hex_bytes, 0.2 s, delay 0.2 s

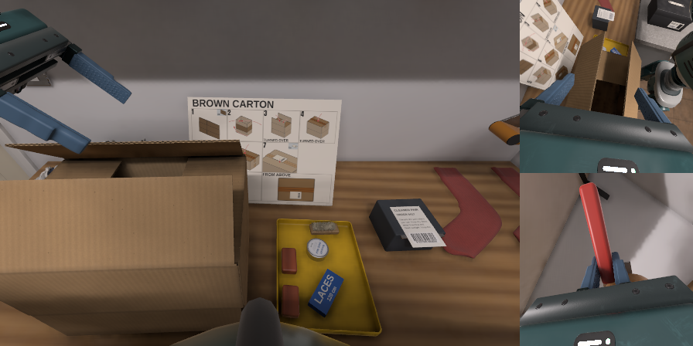R 645 145 409, 23 -22 95, 70 71 -1, 22. L -200 144 271, 67 74 2, 2 1 -100, 110. Base. Head 0 42. Camera 547, 0 67 74, 100 0 0

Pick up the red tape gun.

800800800800800800FFE800800800800800800012799904804800800
